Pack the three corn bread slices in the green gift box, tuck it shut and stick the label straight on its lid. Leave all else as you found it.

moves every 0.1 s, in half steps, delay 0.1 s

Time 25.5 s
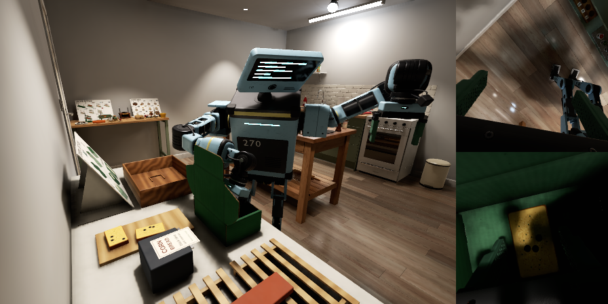C517 R494617416465591476443500582068e450557472 L633549419499600500404499529110e673507484

R505412509e494452501
R498412518500496500500e485454508
R470436545500482500500e446464531
R439462569502470500500e406478559
R417482584502464500500e389488583
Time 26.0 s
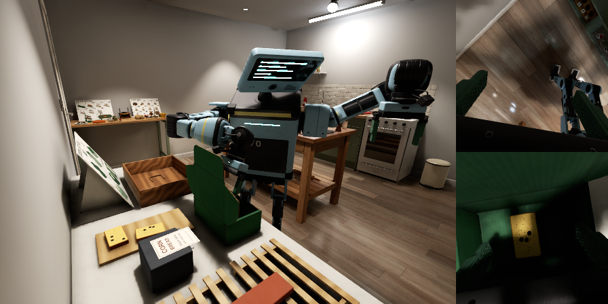C517 R490596423468590472435500576107e444545474 L634549418499600500404499529110e673507484

R410494589500462500500e386496603
R405498585500460500500e390500623
R399502578502456500500e397508642
R393500567502454500500e413506658
R387502552502454500500e433512665
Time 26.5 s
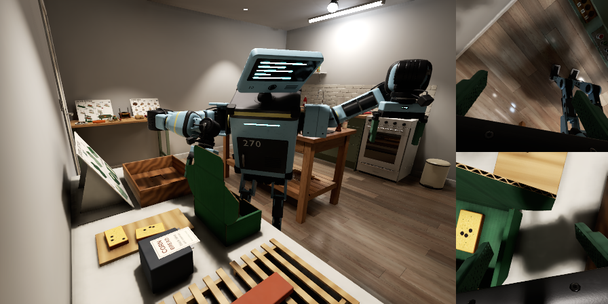C517 R464595446481590462411500545107e413544505 L633549419499600500404499529110e673507484

R384500524502452500500e457510648
R386504496502452500500e478506612
R403504453502452500500
R424510414502452500500
R454520387500454500500
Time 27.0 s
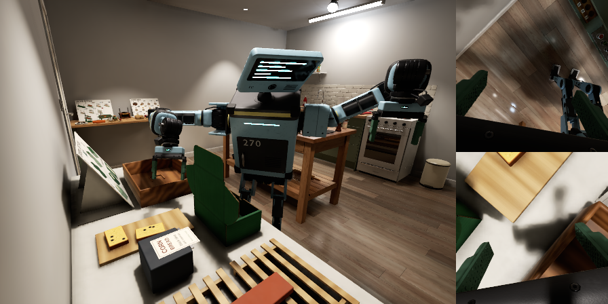C517 R435595443500591458400501502107e402546537 L633548419499600500404499529110e673507484

R479528376500458502500
R496532374500460502500
R506534376500462500500e545514383
R510534390500468500500e550512391
R512530409500474502500
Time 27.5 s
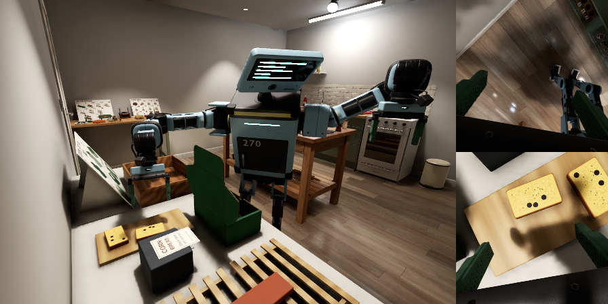C517 R430603410516591461407501465107e410550511 L633549419500600500404500529110e673507483

R510522437498480502500
R509512461498488502500
R504506480500494502500
R503502492
R502502500500500500500
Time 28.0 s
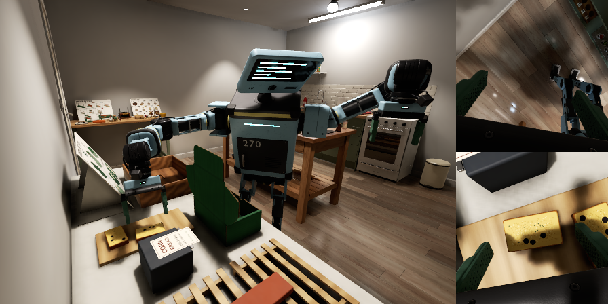C517 R432607398520591463412500453107e420553495 L633549419499600500404499529110e673507484

hold
hold
R502510496
R505522495500502500500
R507540489
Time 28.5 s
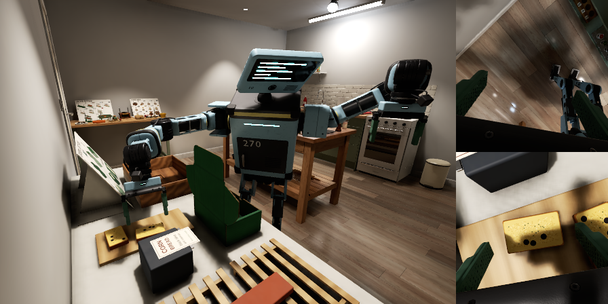C517 R432609397520591463412500453107e420554495 L633549419499600500404499529110e673507483

R510552485500502500497
R507548489500504500496
R505532493
R502516496500500500497
R502504498500500500500
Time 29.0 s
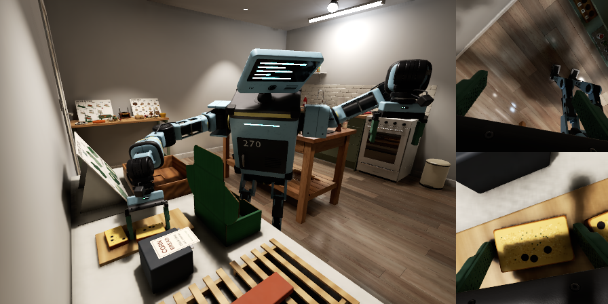C517 R434620395519591462411500455100e423559492 L633549419499600500404499529110e673508483

R500502498500500500497
hold
R500502500500500500497
hold
R500502500500500500497
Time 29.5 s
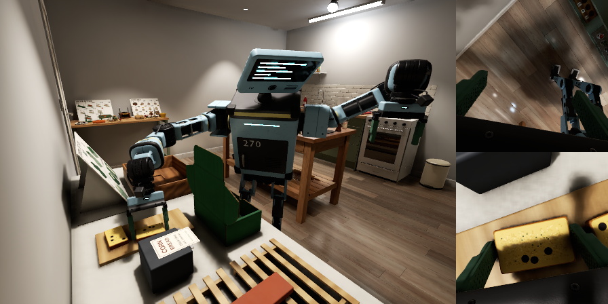C517 R434620395519591462411500455094e424560491 L633549419499600500404499529110e673507483

hold
R500502500500500500497
hold
hold
hold
hold
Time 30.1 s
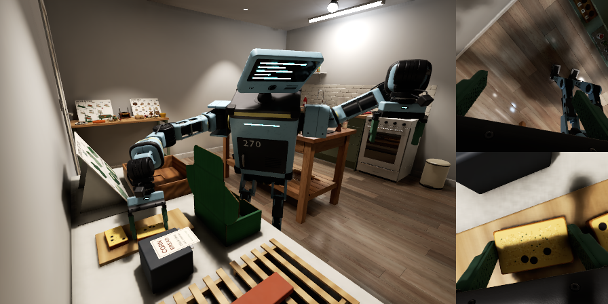C517 R434620395519590462411500455088e424560491 L633549419499600500404499529110e673508483

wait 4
R500500500500500500497
R500500500500500500496
R500500500500500500509
R500500500500500500497
hold
hold
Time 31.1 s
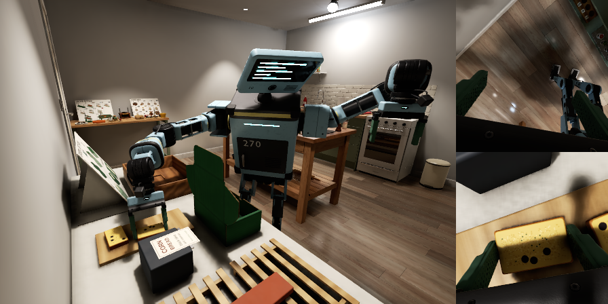C517 R434620395519590462411500455085e423560491 L633549419499600500404499529110e673508483

hold
hold
R500488500
R500472500
R499450508500502500500e489468509
R499440522502508500500
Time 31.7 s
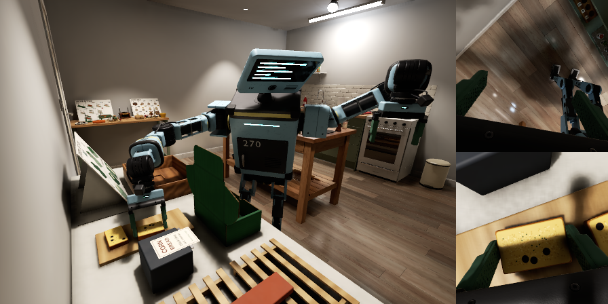C517 R434617394519590462411500455083e423559492 L633549419499600500404499529110e673508483

R500438546500516500500
R503450573500522500500
R500448593500530500500
R501446607500534500500
R503450617500536500500e457470603
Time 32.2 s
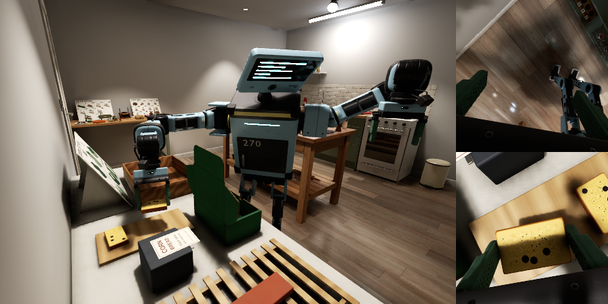C517 R434601410512591459404500471083e412549507 L633549419499600500404499529110e673507483

R502458625500536500500e467476603
R508468628502538500500e473490603
R518476629500540500500e482496596
R541486618502540500500e489498569
R572486598500542498500e499490522
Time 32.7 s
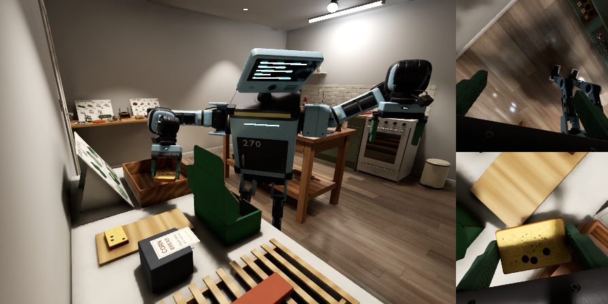C517 R437591444497590457400500506083e403545535 L633549419499600500404499529110e673508483

R599492559500544498500
R617496515502544500500
R620498475502540500500
R613500450500536500500e570476329
R604504430500534500500e586478344
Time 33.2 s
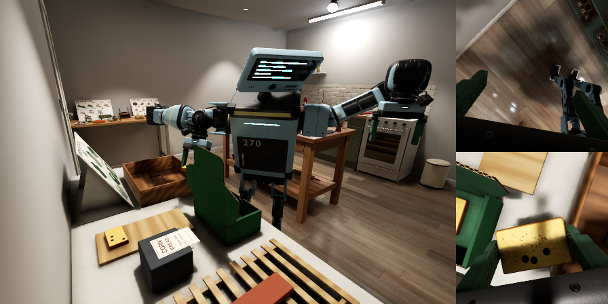C517 R463589456481590462411500545083e408541516 L633549419500600500404500529110e673507484

R593506415500534500500e602490360
R583512402500534498500e606502382
R572520394500532498500e603508404
R557526396498528500500
R542526409498522500500
